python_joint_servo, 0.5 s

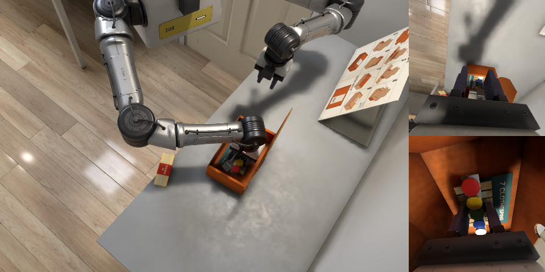R joints 79 19 -87 84 80 -88 -53, 562 -42 889, 0 0 -100, -88 -48 0, 36. L joints 92 35 -78 119 98 -101 24, 424 111 1051, 0 0 -100, 87 48 0, 34. Torso joints 286. Base. Camera 863 -436 1893, -38 28 -88, 50 86 6
right.servo_j([1.383, 0.328, -1.522, 1.472, 1.396, -1.538, -0.933])
right.gripper.move(0.036)
left.servo_j([1.599, 0.617, -1.358, 2.076, 1.707, -1.759, 0.411])
left.gripper.move(0.034)
torso.move(0.286)
base.move(0.000, 0.000, 0.000)

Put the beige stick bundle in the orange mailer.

right.servo_j([1.470, 0.360, -1.456, 1.532, 1.474, -1.643, -0.930])
left.servo_j([1.598, 0.617, -1.358, 2.078, 1.708, -1.758, 0.413])
